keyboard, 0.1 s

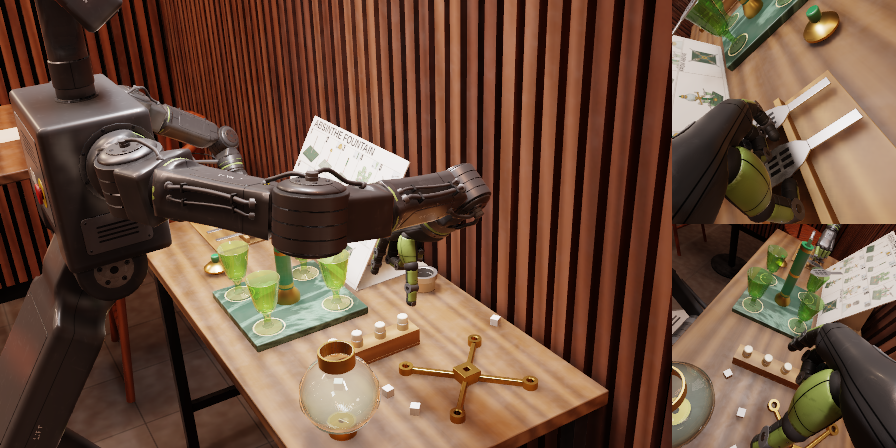R 49 638 1102, -23 97 -11, -44 0 90, 72, tips 15 -12 123, 15 106 123, 6 43 74, -10 40 66, -21 40 59. L -300 841 1791, 0 100 0, -47 0 88, 28, tips 15 -17 107, 16 -77 108, 6 -44 74, -10 -40 66, -21 -39 59. Base. Camera 858, -3 43 90, 100 7 0

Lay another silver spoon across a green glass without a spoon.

L> x6 thumb 1 -3 0 index 0 2 0
